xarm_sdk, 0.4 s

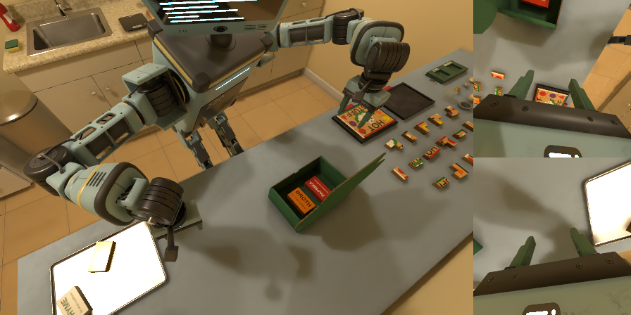R 416 -451 988, 0 1 -100, -41 -91 -1, 70. L 554 160 1072, -1 0 -100, -98 21 1, 70. Base. Camera 643 -470 1584, -41 40 -82, 72 69 -2
right.set_servo_cartesian([416.2, -450.7, 988.2, -179.4, 0.1, -24.3])
right.set_gripper_position(538)
left.set_servo_cartesian([553.7, 159.8, 1072.0, 179.6, -0.1, -102.2])
left.set_gripper_position(540)
base.move(0.0, 0.0, 0.0)

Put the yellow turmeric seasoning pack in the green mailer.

right.set_servo_cartesian([356.0, -531.1, 987.8, -179.8, 0.1, -31.6])
left.set_servo_cartesian([554.1, 159.9, 1071.6, 179.6, -0.1, -102.2])
base.move(0.0, -0.1, 0.0)
